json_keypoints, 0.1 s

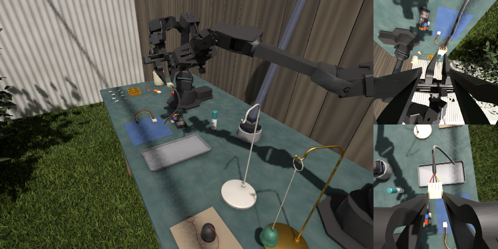R 301 -182 265, 1 37 -93, 99 -10 -3, 23. L 282 -104 336, 6 -80 -60, 100 9 -2, 44. Camera 619 479 526, -44 -73 -53, -85 52 -1
{"right": {"points": [299.9, -226.3, 376.9, 279.6, -180.5, 265.8, 321.9, -184.5, 264.6]}, "left": {"points": [274.6, -7.5, 407.6, 313.6, -100.7, 335.3, 249.9, -106.4, 336.6]}}

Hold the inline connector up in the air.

{"right": {"points": [290.1, -210.9, 399.5, 268.0, -171.1, 286.9, 305.9, -170.4, 286.1]}}
